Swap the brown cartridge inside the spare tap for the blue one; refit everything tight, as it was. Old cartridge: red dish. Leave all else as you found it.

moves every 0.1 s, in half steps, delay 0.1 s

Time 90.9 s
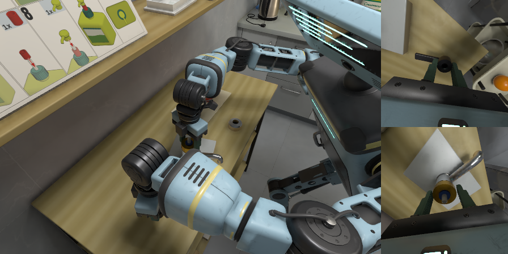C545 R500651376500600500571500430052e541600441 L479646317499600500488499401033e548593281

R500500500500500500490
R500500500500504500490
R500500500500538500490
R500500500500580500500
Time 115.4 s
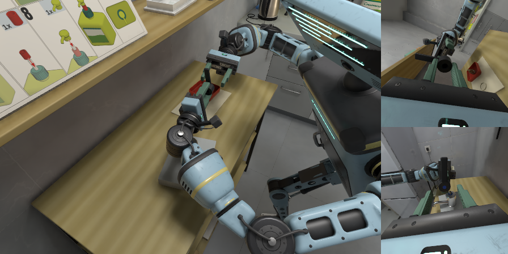C545 R518609410461517409408495539060e590616515 L514609403539486591519598507033e544633296

hold
hold
R496502489
R490506475
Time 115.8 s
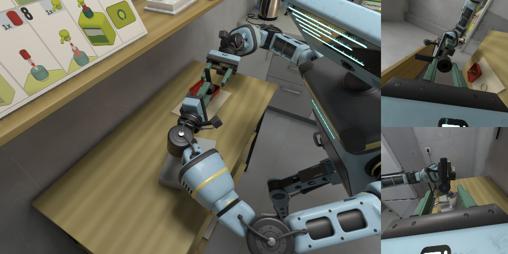C545 R518609409461516409408495539060e590616515 L515609403539485591520598508033e544634296

R486508468e471494487
R486508468e469492483
R489504473e473494484
R493504481e485496492
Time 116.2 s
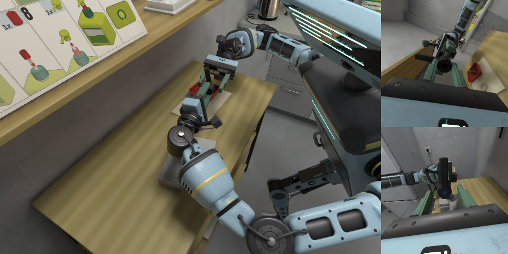C545 R515610403461516409408495539060e584616512 L515609403539485591520598508033e544634296

L500500500
hold
R500498500
R500498500500500500460
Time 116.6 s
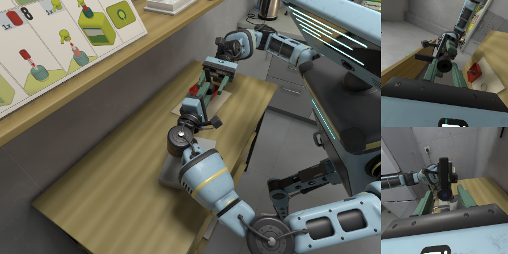C545 R514611401461516409408495539060e582615511 L515609403539485591519598508033e544634296

R500500500500500500460
R500500500500500500460
R500500500500500500460
R500500500500498500467
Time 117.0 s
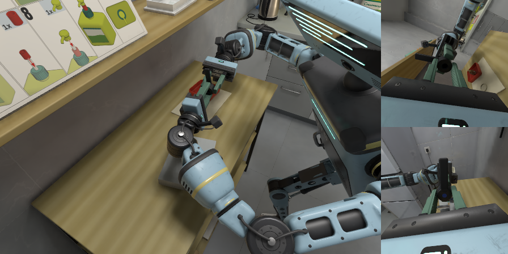C545 R514610401461516409408495539033e582615511 L515609403539485591520598508033e544634296

hold
R500500498500500500500
L500500500
R502500500
